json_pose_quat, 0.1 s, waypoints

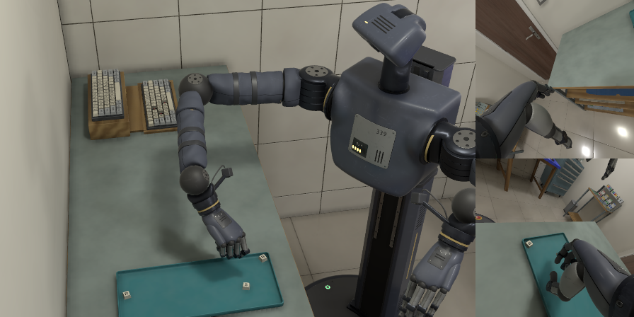R 507 -138 53, 0 0 -100, -3 100 0, 8, tips 17 30 106, 18 64 108, 6 43 74, -10 40 67, -21 39 59. L 460 351 223, 0 0 -100, -100 0 0, 96, tips 15 12 123, 21 -106 124, 4 -106 125, -13 -107 122, -28 -104 102. Base. Camera 1396 694 1284, -59 -54 -61, -68 74 1
{"right": {"position": [0.507, -0.138, 0.053], "rotation": [0.002, 0.014, -1.000, -0.001], "gripper": 0.008, "thumb": [0.017, 0.030, 0.106], "index": [0.018, 0.064, 0.108], "middle": [0.006, 0.043, 0.074], "ring": [-0.010, 0.040, 0.067], "little": [-0.021, 0.039, 0.059]}, "left": {"position": [0.460, 0.351, 0.223], "rotation": [0.000, 0.707, -0.707, 0.000], "gripper": 0.096, "thumb": [0.015, 0.012, 0.123], "index": [0.021, -0.106, 0.124], "middle": [0.004, -0.106, 0.125], "ring": [-0.013, -0.107, 0.122], "little": [-0.028, -0.104, 0.102]}, "base": [0.000, 0.000, 0.000]}

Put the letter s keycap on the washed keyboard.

{"right": {"position": [0.517, -0.099, 0.038], "rotation": [0.001, 0.127, -0.992, -0.002], "gripper": 0.009, "index": [0.017, 0.064, 0.108], "middle": [0.006, 0.044, 0.073], "ring": [-0.010, 0.040, 0.065]}, "left": {"position": [0.460, 0.350, 0.223]}}
